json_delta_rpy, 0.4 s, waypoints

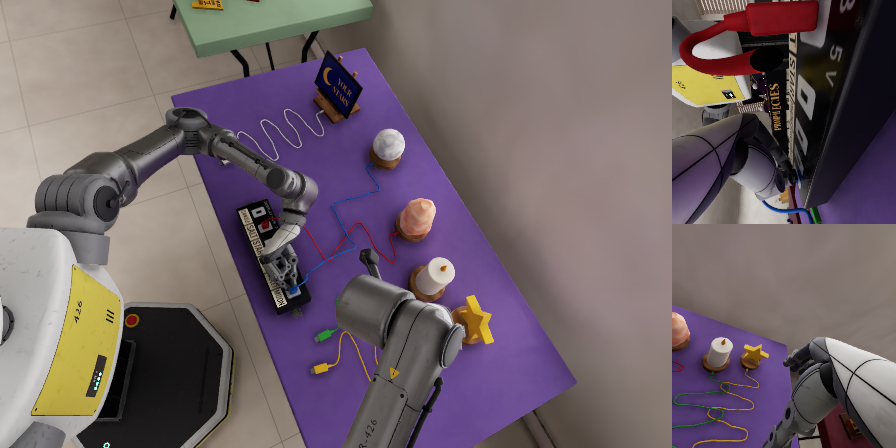R 674 26 334, 0 0 -100, 100 0 0, 104, tips 9 -10 133, 25 112 135, 7 113 135, -11 113 131. L 461 179 57, 41 -76 -51, 86 51 -8, 0, tips 17 -39 134, 19 -55 134, 7 -48 68, -11 -47 60. Camera 459 -104 1030, 11 42 -90, 99 0 12

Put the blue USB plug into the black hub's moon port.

{"right": {"position": {"x": 0.0, "y": -0.2, "z": -0.1}, "rotation": {"roll": 0.1, "pitch": -0.1, "yaw": 0.0}}, "left": {"position": {"x": -0.4, "y": 0.8, "z": 0.4}, "rotation": {"roll": -0.1, "pitch": -0.2, "yaw": 0.0}, "grip": 0.26, "thumb": {"thumb_x": -3.1, "thumb_y": 20.7, "thumb_z": 0.6}, "index": {"index_x": -2.1, "index_y": -25.8, "index_z": 1.7}, "middle": {"middle_x": -1.0, "middle_y": 1.0, "middle_z": 10.3}, "ring": {"ring_x": 0.1, "ring_y": 3.9, "ring_z": 10.8}}}
